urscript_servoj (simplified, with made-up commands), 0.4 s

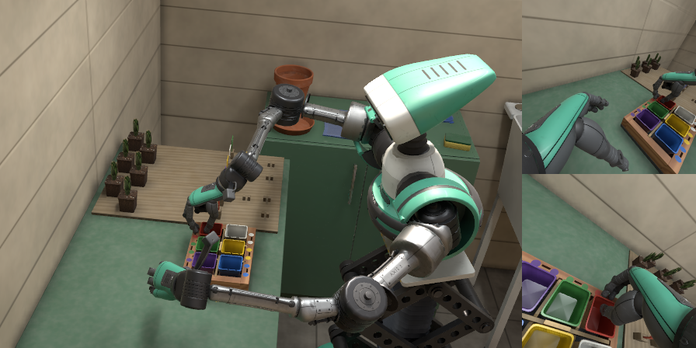R joints 109 21 -97 93 61 -85 91, 579 -10 931, 0 1 -100, 96 -28 -1, 13, tips 15 33 125, 23 59 126, 6 62 125, -10 41 57, -22 41 52. L joints 81 45 -50 55 115 -82 -10, 621 251 983, -34 -61 -72, -87 49 0, 96, tips 15 12 123, 21 -106 124, 4 -106 125, -13 -107 122, -28 -104 102. Torso joints 197. Base. Camera 632 1388 1964, -12 -84 -52, -99 9 7
right: servoj([1.9016, 0.3658, -1.6954, 1.6264, 1.0612, -1.4758, 1.5964])
right: rq_move(221)
right: set_thumb([0.015, 0.033, 0.125])
right: set_index([0.023, 0.059, 0.126])
right: set_middle([0.006, 0.062, 0.125])
right: set_ring([-0.010, 0.041, 0.057])
right: set_little([-0.022, 0.041, 0.052])
left: servoj([1.4149, 0.7903, -0.8662, 0.9555, 1.9992, -1.4242, -0.1825])
left: rq_move(0)
left: set_thumb([0.015, 0.012, 0.123])
left: set_index([0.021, -0.106, 0.124])
left: set_middle([0.004, -0.106, 0.125])
left: set_ring([-0.013, -0.107, 0.122])
left: set_little([-0.028, -0.104, 0.102])
set_torso([0.197])
set_base([0.000, 0.000, 0.0000])

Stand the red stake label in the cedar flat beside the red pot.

right: servoj([1.9657, 0.4436, -1.6758, 1.7042, 1.0979, -1.5019, 1.5670])
right: rq_move(186)
right: set_thumb([0.015, 0.026, 0.125])
right: set_index([0.024, 0.067, 0.125])
right: set_middle([0.006, 0.067, 0.125])
right: set_ring([-0.010, 0.040, 0.063])
right: set_little([-0.021, 0.040, 0.058])
left: servoj([1.4143, 0.7911, -0.8666, 0.9599, 1.9985, -1.4224, -0.1798])
set_base([0.000, 0.000, 0.0001])
